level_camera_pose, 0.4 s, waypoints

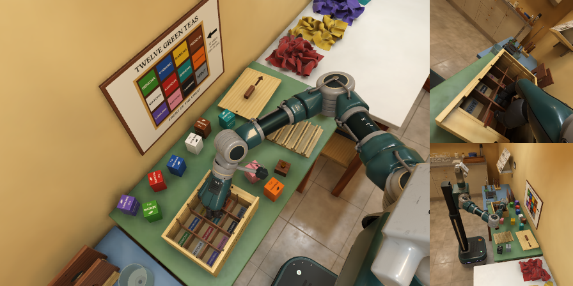R -59 841 293, 0 100 -1, -52 0 -85, 13, tips 15 33 125, 23 60 125, 6 61 125, -10 41 63, -22 40 57. Base. Camera 887, -8 85 53, 100 9 0
R485710323500600499448500415013t500500500i500500500m500500500r500500500l500500500 B500500500

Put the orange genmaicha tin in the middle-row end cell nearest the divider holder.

R485693323500600499448500415013t501500500m500501500r500499503l500499502
